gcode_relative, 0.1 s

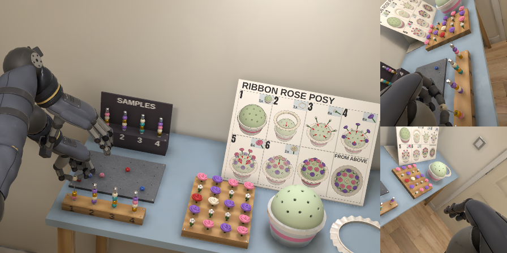R 502 -127 362, 0 0 -100, 100 0 0, 96, tips 15 -12 123, 21 106 124, 4 106 125, -13 107 122, -28 104 102. L 505 87 89, 0 0 -100, -99 -15 0, 2, tips 18 -34 106, 18 -59 108, 7 -43 68, -10 -41 61, -21 -40 55. Camera 459 -1225 1162, 21 81 -56, 98 -17 11

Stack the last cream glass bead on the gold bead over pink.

T2 G91 G1 X0.0 Y0.1 Z-1.2 A0.0 B0.0 C0.0 S0.3
